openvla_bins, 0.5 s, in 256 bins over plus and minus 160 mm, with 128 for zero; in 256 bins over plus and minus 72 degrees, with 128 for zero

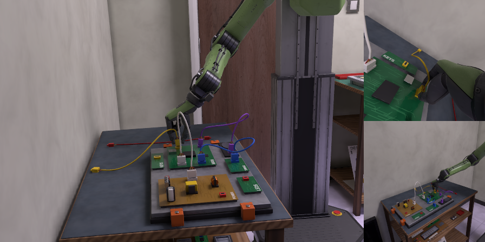R -16 65 1350, 0 97 23, -100 1 -2, 6, tips 15 30 124, 17 58 126, 6 45 62, -10 43 56. Base. Camera 1271, -5 -96 -27

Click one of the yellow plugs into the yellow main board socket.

128 132 131 128 128 128 0 130 141 119 131 115 118 128 128 128 128 128 127 128 128 128
